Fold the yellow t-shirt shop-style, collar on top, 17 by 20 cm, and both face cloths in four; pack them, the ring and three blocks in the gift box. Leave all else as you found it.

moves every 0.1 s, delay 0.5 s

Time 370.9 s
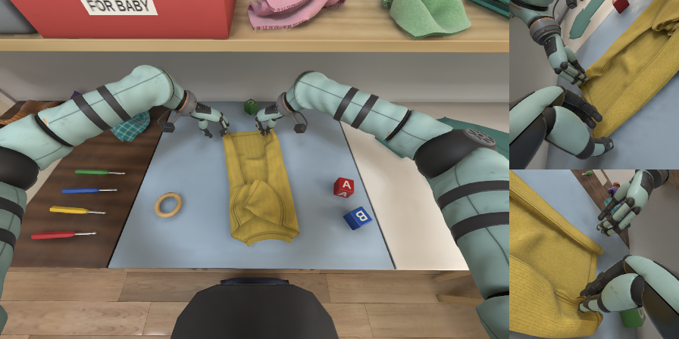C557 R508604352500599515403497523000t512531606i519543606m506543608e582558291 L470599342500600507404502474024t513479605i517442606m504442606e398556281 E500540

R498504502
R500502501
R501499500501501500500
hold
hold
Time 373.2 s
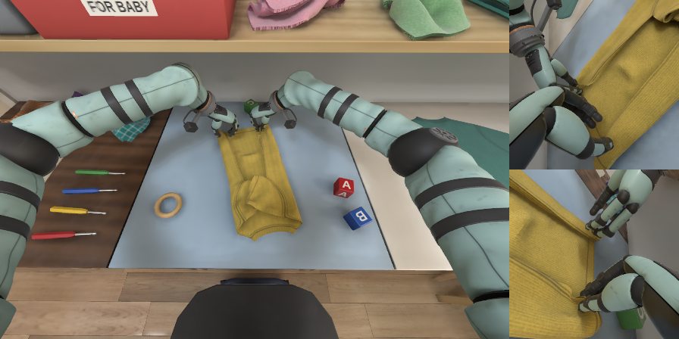C557 R504607359500599515403497524000t512531606i519543606m506543608e574560293 L476602345480597510407484467024t513479605i517442606m504442606e407552287 E500540

hold
L500498498
Lt500497500i500504500m500503500
Lt500495500i500506500m500506500
Lt500495500
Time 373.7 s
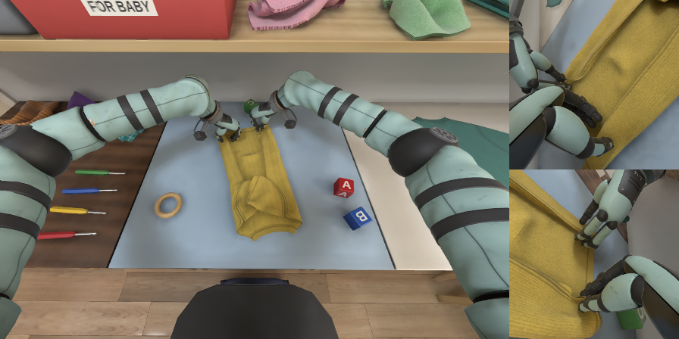C557 R504607359500599515403497524000t512531606i519543606m506543608e574560293 L477608345476596511408481465024t513479605i517442606m504442606e410555288 E500540

Lt500495500i500506500m500506500
Lt500495500i500506500m500506500
Lt500495500i500506500m500506500
Lt500495500i500506500m500506500
Lt500495500i500507500m500506500
Lt500495500i500507499m500506500
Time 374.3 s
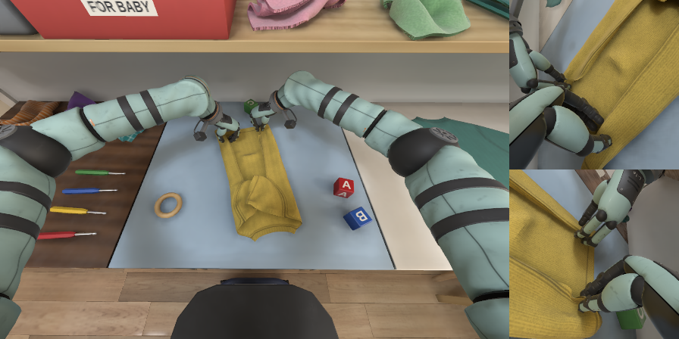C557 R504607359500599515403496524000t512531606i519543606m506543608e574560293 L477608345476596511408481465013t513474605i517448606m504448606e409555288 E500540

Lt500494500i500507498m500506499
Lt500493499m500506499
Lt500492498i500506498m500504498
Lt501485495i499510496m500506497
Lt502479492i498514494m501508496
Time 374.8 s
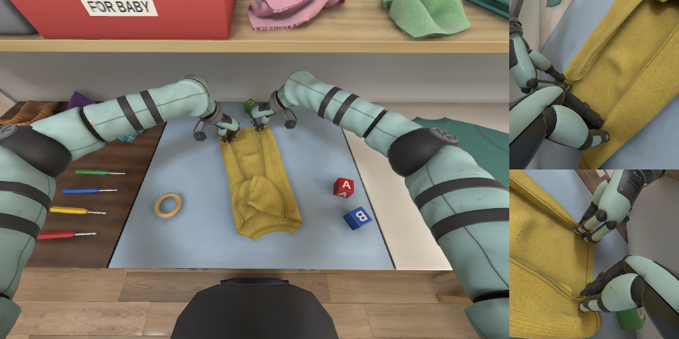C557 R504607359500599515403496524000t512531606i519543606m506543608e574560293 L477608345476596511408481465000t513469605i518456606m504456606e409555288 E500540

Li497514494m501508496
Lt502479492
Lt501478491i497514493
Li495512494
Lm501508496
Li496513494
hold
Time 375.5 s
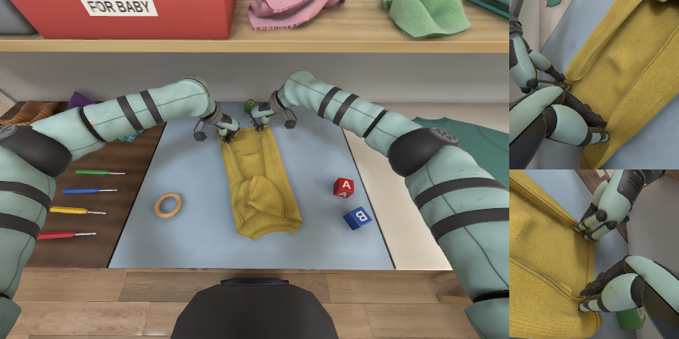C557 R504607359500599515403496524000t512531606i519543606m506543608e574560293 L477608345476596511408481465000t513468606i521460605m504459606e409555288 E500540

hold
hold
hold
L500496499500501499500
L500493499499501498500
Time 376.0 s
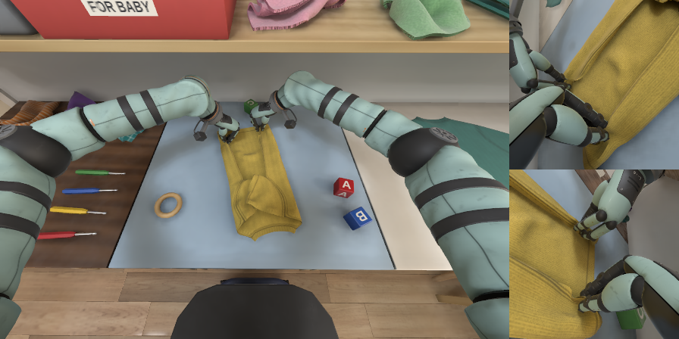C557 R504607359500599515403496524000t512531606i519543606m506543608e574560293 L477608345476596511408481465000t512468605i520460605m505459607e409555288 E500540

L501491498499501496500
L502488498500502495500
L503486498500502494500
L503486498500501494500
L504487498500500493500
L505489498500500493500
L504491498500500494500
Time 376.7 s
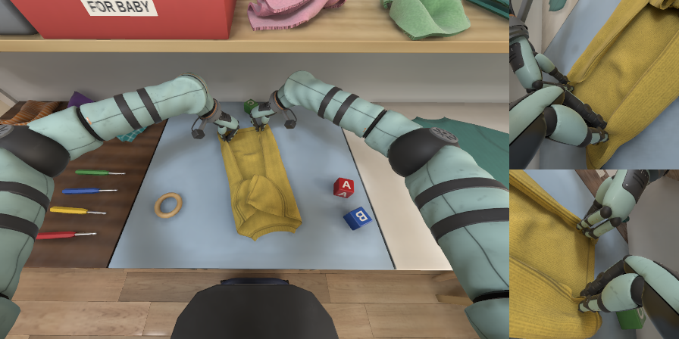C557 R504607359500599515403496524000t512531606i519543606m506543608e574560293 L477605345480597510407484467000t512468605i519460605m505459606e408554287 E500540

L503494498500500496500
L502496498
hold
hold
hold
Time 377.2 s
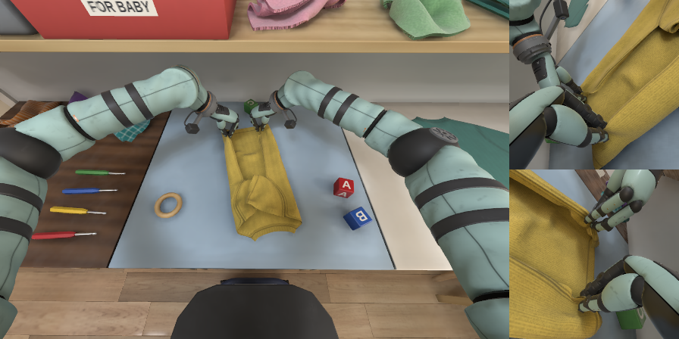C557 R504607359500599515403496524000t512531606i519543606m506543608e574560293 L480599345492599511405496468000t512468605i519460605m505459606e406554286 E500540

L503500499500501499500
L505501499
L507502498500502499500
L508503497500502499500
L509505497500502499500
L509506498500502499500
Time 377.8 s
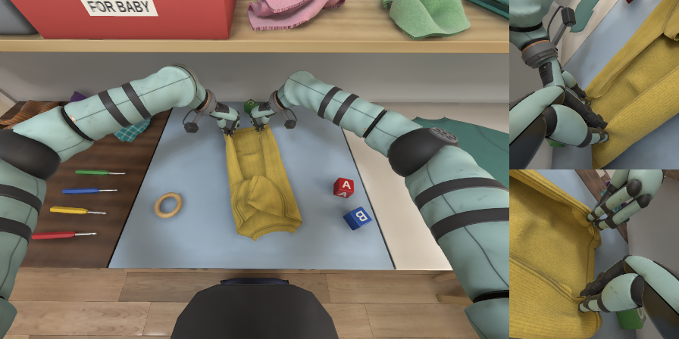C557 R504607359500599515403496524000t512531606i519543606m506543608e574560293 L480598344494599511405498468000t512468605i519460605m505459606e406555286 E500540

L508507498500502499500
L507509497500502499500
L505509497500501498500
L503508498e503505500
L502506499
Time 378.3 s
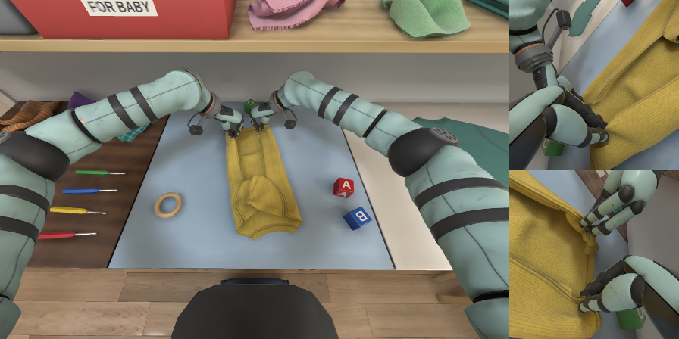C557 R504607359500599515403496524000t512531606i519543606m506543608e574560293 L485601344497599510404500472000t512468605i519460605m505459606e408558287 E500540

L502504499500500499500
hold
hold
hold
hold
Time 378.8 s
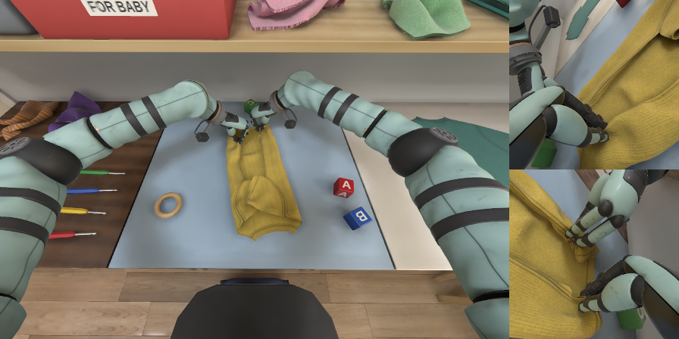C557 R504607359500599515403497524000t512531606i519543606m506543608e574560293 L488607343500599510403502474000t512468605i519460605m505459606e410560287 E500540

L499498499
L499498500
L498498502
L498497503501499500500
L497497503
L497497503
L498498503
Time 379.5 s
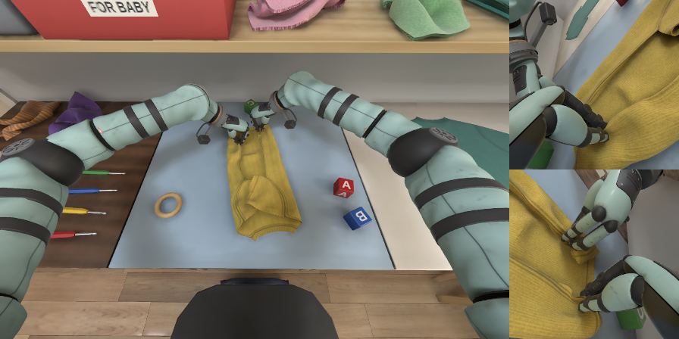C557 R504607359500599515403496524000t512531606i519543606m506543608e574560293 L488608343500600510403503474000t512468605i519460605m505459606e410561287 E500540

L499498501
L499498500500500501500
hold
hold
hold
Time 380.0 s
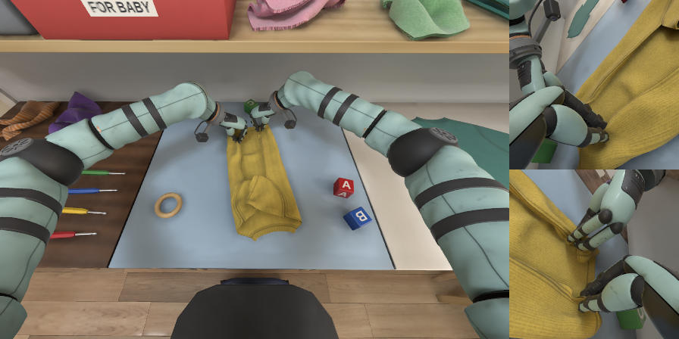C557 R504607359500599515403496524000t512531606i519543606m506543608e574560293 L486607345500599511404503473000t512468605i519460605m505459606e410561287 E500540

hold
Rt502525491 Lt503479492
Rt501518494i498493497m497494495 Lt502485495i498506497m498503497
Rt501504497i499505500m497503497 Lt501498498i499495500m499495499
Rt500495498i499509499m498509497 Lt501506499i499488501m499490499
Rt501493498i499512500m500510498 Lt501508499i499486501m500490499
Rt501492498i498508499m500509499 Lt501509500i498488500m499490500
Rt500495500i499504500m500504500 Lt500504500i499495500m499495500
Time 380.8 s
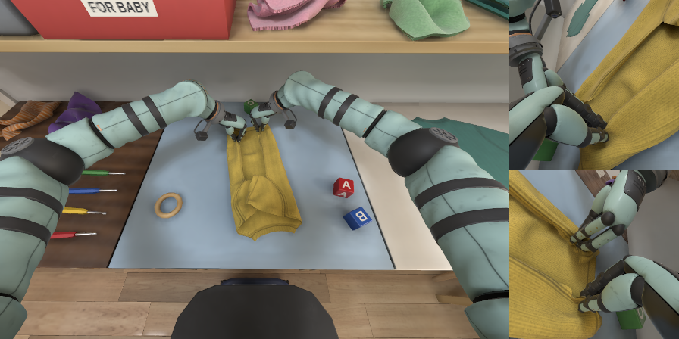C557 R504607359500599515403496524000t512531606i519543606m506543608e574560293 L486607346499599510404502473000t512468606i519460605m505459606e410561287 E500540

Rt500498500i500499499 Li500500499
Ri500499500
Rt500501500m500499500
hold
hold
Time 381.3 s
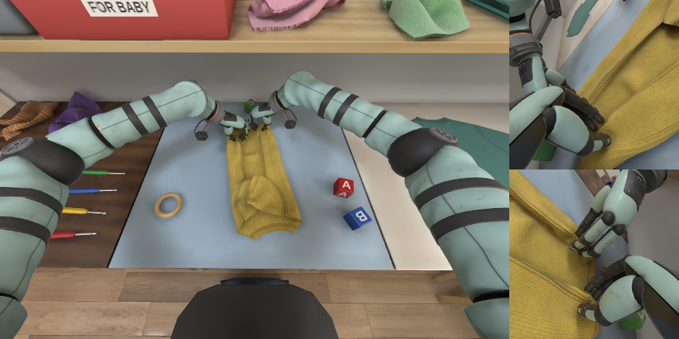C557 R504607359500599515403496524017t513525604i518555605m504554605e574560293 L486607346500599510404502473016t513475604i518445606m504447605e410561287 E500540

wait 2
R500494498t500496500i500504500m500504500 L501493499t500504500i500496500m500496500
R500489498 L501488499
R500485498 L501485498500498500500
R501484498500502501500 L500485498500496499500
R503486498500504501500 L497486498501493499500
R506488497499506501500 L494488498501489499500
R510489495499507501500 L491490497500487498500
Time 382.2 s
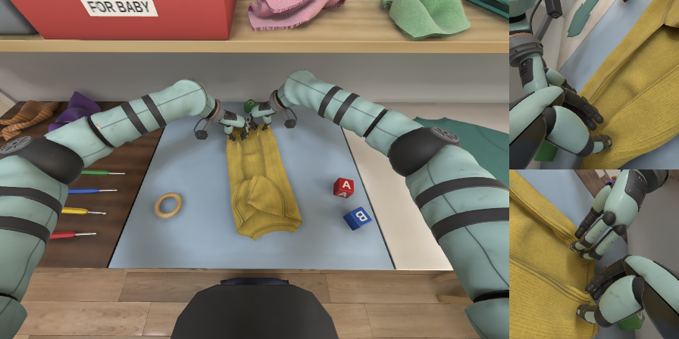C557 R504605359500599515403497524021t513522604i517557605m504556605e575559293 L486605346500599510404502473021t512477604i518444605m503443605e410559287 E500540

R512491494500507501500 L488491497500488498500
R514493494500506501500 L486493496500489499500
R515494494499505501500 L485495496500489499500
R513496494499504501500 L487497497500492499500
R510498495500503501500 L490498497500495499500
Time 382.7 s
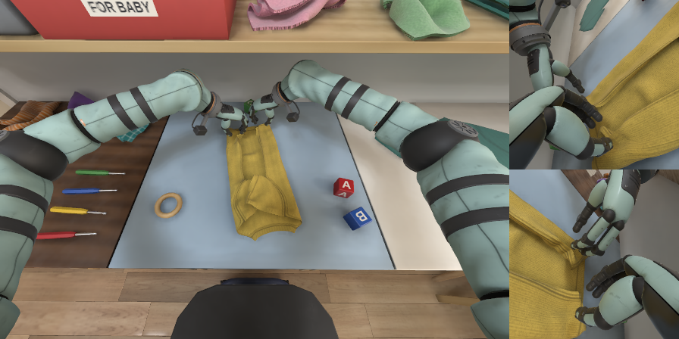C557 R507599358500599515405495532024t512521604i517558605m504558605e579556293 L484599346500599511409505458024t512479604i518442605m503442605e406555285 E500540

R506499497 L495498498500497500500
hold
hold
hold
R499498500500502500500t500495500i500505500m500505500 L501498501500498500500t500505500i500495500m500495500
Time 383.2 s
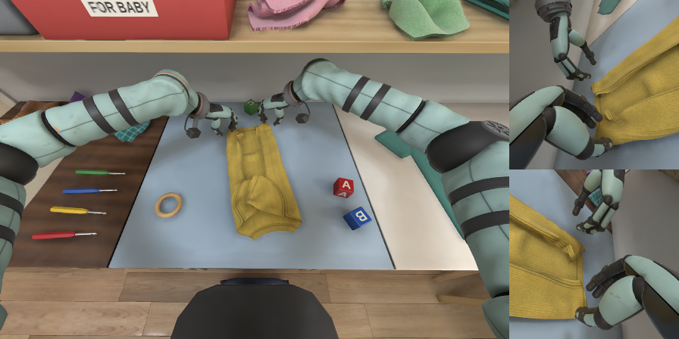C557 R513597356499599514409494540024t512521604i517558605m504558605e588554290 L476597344500599511418507443024t512479604i518442605m503442605e399553282 E500540

R499498502500504500500 L502498503500495499500
R498498504499506501500 L502498506500492499500
R498499505499507501500 L503498508500490499500
R498499505500509501500 L503499509500489499500
R498499505499510501500 L503499509500488499500
R497499505499510501500 L503499509500487499500
